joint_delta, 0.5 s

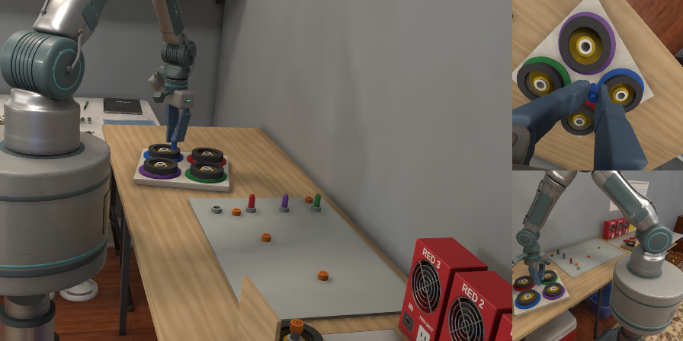R joints -49 42 106 1 31 25, 383 424 99, 0 -1 -100, -39 92 -1, 14. Torso joints 269. Base. Camera 40 -1373 676, 30 89 -33, 95 -28 11

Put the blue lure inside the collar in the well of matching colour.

R448546411505538547486
